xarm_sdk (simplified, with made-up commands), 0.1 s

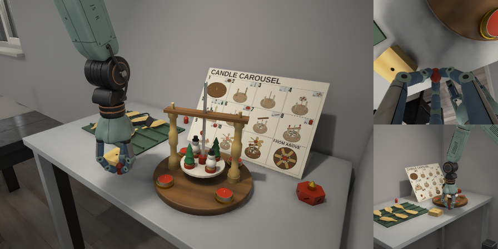R 392 32 43, 0 0 -100, -87 -49 0, 14, tips 0 -15 146, 13 7 146, -13 7 146. Base. Camera 46 -404 399, 77 50 -40, 55 -84 1
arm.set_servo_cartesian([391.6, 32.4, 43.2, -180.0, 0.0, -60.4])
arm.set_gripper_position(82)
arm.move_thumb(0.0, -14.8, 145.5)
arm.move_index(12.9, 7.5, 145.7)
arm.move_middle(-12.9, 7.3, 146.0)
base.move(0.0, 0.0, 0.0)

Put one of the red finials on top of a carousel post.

arm.set_servo_cartesian([401.7, 21.5, 93.1, -179.9, 0.0, -61.4])
arm.set_gripper_position(0)
arm.move_thumb(0.0, -5.7, 140.9)
arm.move_index(0.9, 0.4, 139.6)
arm.move_middle(-0.3, 0.1, 138.4)
base.move(0.0, -0.1, 0.0)
